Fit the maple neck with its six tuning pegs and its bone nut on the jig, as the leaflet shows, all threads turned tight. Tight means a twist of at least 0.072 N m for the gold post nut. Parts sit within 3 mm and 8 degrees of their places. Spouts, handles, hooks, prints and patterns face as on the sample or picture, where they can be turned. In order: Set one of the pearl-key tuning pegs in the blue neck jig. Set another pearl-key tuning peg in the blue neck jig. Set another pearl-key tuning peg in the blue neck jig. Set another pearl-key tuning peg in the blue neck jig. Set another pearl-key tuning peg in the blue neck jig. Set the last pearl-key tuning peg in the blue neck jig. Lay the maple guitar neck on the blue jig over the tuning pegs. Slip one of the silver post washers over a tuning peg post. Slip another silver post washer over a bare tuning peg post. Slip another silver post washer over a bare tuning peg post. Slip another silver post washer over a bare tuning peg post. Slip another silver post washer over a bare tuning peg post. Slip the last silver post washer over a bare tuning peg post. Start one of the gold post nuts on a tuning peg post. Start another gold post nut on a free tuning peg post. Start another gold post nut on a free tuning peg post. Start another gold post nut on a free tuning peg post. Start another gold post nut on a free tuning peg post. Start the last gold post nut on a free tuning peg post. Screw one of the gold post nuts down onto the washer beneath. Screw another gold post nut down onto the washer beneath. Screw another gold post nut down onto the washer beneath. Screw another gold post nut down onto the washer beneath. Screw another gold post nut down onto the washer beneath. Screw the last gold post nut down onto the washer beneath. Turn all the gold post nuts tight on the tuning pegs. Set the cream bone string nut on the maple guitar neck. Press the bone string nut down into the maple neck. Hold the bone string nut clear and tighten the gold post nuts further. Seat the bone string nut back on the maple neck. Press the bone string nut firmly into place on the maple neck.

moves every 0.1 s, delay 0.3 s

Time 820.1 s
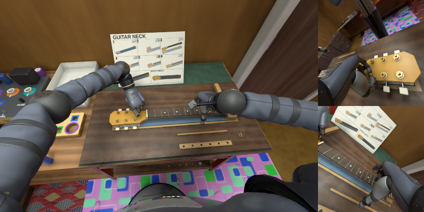C553 R545622334500600500494500600072t515487623i515606623m506544574r490540566l478539559e624570283 L470644347501600498448502586010t521471608i518438609m507455563r490458556l478458551e425574306 E491554

L481470490500481500500t498511501i499488499m499500505l500500503e450485486
L472467486500472500500t496515507i497481509r500500502l500500502
L464471481500464500500t498517514i498476518
L459477478501459500500t499524516i499475515r500500502
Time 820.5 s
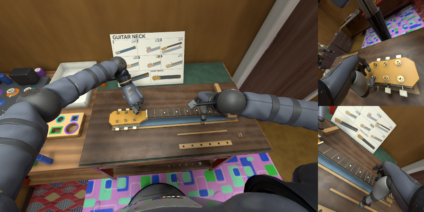C553 R545622334499600500494500600072t515487623i515606623m506544574r490540566l478539559e623570283 L468635346501600499440501580013t518473607i517433608m507457572r490459562l479460556e412570303 E491554

L457487477500457500500t501525509i501483505r500500502l501500501e435489443
L458496477500456500500t500518501i501490498e445488440
L459500478500457500500e454487438
L461501479499459500500t499503499l500501501
